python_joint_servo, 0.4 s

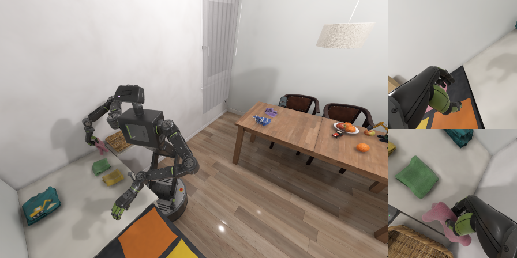R joints 80 147 -105 117 89 -56 -5, 28 -559 901, -38 18 -91, 81 -40 -42, 5, tips 20 40 123, 21 61 126, 5 59 125, -13 55 121, -28 56 109. L joints 71 47 -96 117 6 -50 81, 513 85 919, 38 -16 -91, -84 35 -42, 52, tips 15 -14 124, 21 -80 125, 4 -81 125, -13 -81 122, -27 -83 109. Torso joints 438. Base. Camera 789 621 1774, -78 -23 -58, -26 97 -4
right.servo_j([1.405, 2.563, -1.840, 2.037, 1.549, -0.975, -0.090])
right.gripper.move(0.005)
right.move_thumb(0.020, 0.040, 0.123)
right.move_index(0.021, 0.061, 0.126)
right.move_middle(0.005, 0.059, 0.125)
right.move_ring(-0.013, 0.055, 0.121)
right.move_little(-0.028, 0.056, 0.109)
left.servo_j([1.233, 0.816, -1.679, 2.050, 0.105, -0.878, 1.422])
left.gripper.move(0.052)
left.move_thumb(0.015, -0.014, 0.124)
left.move_index(0.021, -0.080, 0.125)
left.move_middle(0.004, -0.081, 0.125)
left.move_ring(-0.013, -0.081, 0.122)
left.move_little(-0.027, -0.083, 0.109)
torso.move(0.438)
base.move(0.000, 0.000, 0.000)

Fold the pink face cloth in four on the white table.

right.servo_j([1.403, 2.560, -1.835, 2.043, 1.547, -0.979, -0.081])
right.gripper.move(0.000)
right.move_thumb(0.018, 0.056, 0.116)
right.move_index(0.021, 0.048, 0.121)
right.move_middle(0.005, 0.055, 0.123)
right.move_ring(-0.013, 0.056, 0.121)
left.move_thumb(0.015, -0.013, 0.124)
left.move_middle(0.004, -0.080, 0.125)
left.move_little(-0.027, -0.082, 0.109)
